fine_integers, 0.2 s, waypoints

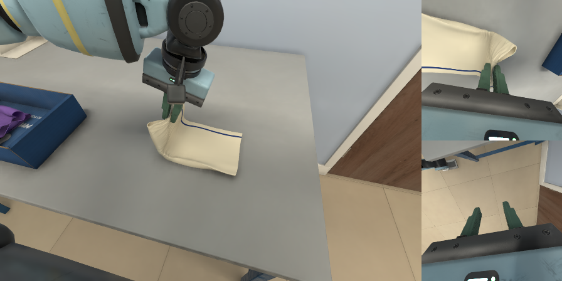R 466 -289 151, 1 0 -100, 100 0 1, 46. L 511 176 90, -1 32 -95, 0 95 32, 8. Base. Head 14 50. Camera 234 19 369, 62 16 -77, 24 -97 0
46569,-28868,15084,22218,22125,63,4550,51121,17564,8952,-40,-30937,-5069,784,0,0,0,2443,8728

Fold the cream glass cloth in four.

46582,-28866,15157,22217,22121,87,4550,51121,15824,9317,-41,-30688,-6304,785,5,-8,0,2457,8724
